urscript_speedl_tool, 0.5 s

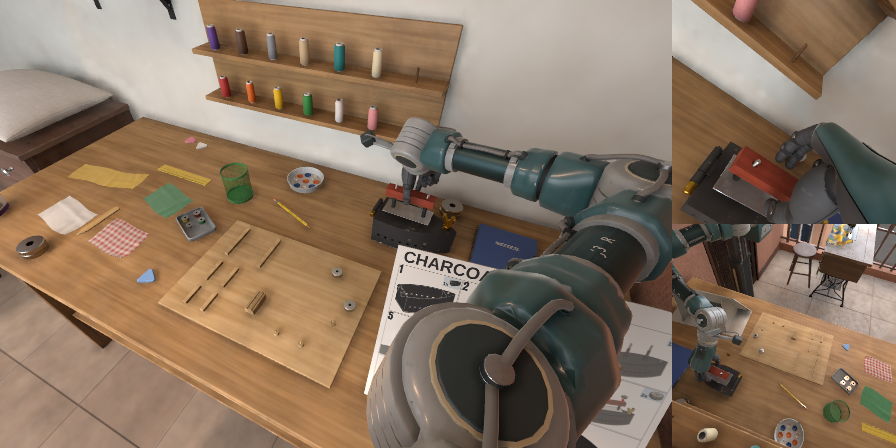R 182 498 609, 2 100 1, 48 -2 87, 43, tips 14 18 125, 24 75 126, 6 75 125, -10 41 65, -22 40 58. Base. Head -60 45. Camera 656, 0 71 71, 100 0 0

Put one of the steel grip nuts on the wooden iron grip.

speedl(in_tool([-0.002, -0.001, -0.062, 0.00, 0.00, 0.00]), a=5)
rq_move(143)
set_thumb([0.000, 0.000, 0.000])
set_index([0.000, 0.000, 0.000])
set_middle([0.000, 0.000, 0.000])
set_ring([0.000, 0.000, 0.003])
set_little([0.001, 0.000, 0.003])
set_base([0.000, 0.000, 0.000])
set_head([0.00, 0.00])
